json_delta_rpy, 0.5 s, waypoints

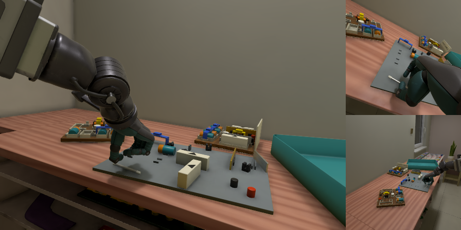R 487 -322 33, 10 20 -97, 89 -45 0, 2, tips 18 33 104, 19 63 104, 6 37 87, -9 31 78, -18 32 70. Base. Camera -6 -466 244, 98 7 -18, 8 -99 6

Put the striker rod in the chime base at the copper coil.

{"arm": {"position": {"x": -2.1, "y": -2.7, "z": -0.6}, "rotation": {"roll": 0.0, "pitch": 0.2, "yaw": -0.2}, "thumb": {"thumb_x": 0.0, "thumb_y": -0.3, "thumb_z": 0.2}, "index": {"index_x": -0.1, "index_y": 0.4, "index_z": 0.2}, "middle": {"middle_x": -0.1, "middle_y": 0.1, "middle_z": 0.0}, "ring": {"ring_x": -0.1, "ring_y": -0.1, "ring_z": -1.7}, "little": {"little_x": 0.4, "little_y": 0.7, "little_z": -0.4}}, "base": {"forward": 0.0, "left": 0.8, "turn_left": 0.0}}
